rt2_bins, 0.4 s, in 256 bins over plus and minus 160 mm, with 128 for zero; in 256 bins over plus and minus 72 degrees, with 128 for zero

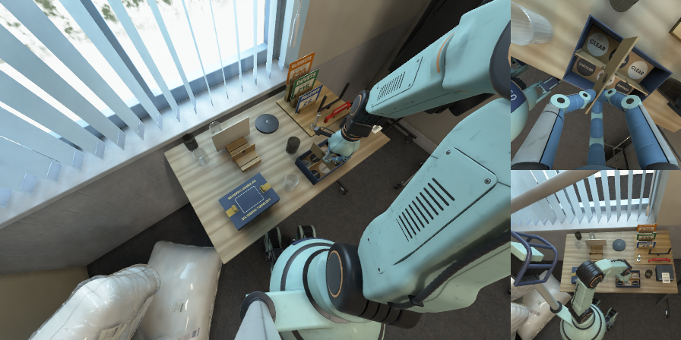R 322 -101 122, -2 0 -100, 49 -87 -1, 0, tips 0 -8 146, 6 5 145, -5 5 146. Base. Camera 35 206 690, 42 -3 -91, -7 -100 0

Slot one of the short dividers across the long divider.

0 126 128 121 133 119 127 253 128 128 128 128 128 128 128 128 128 128 128 128
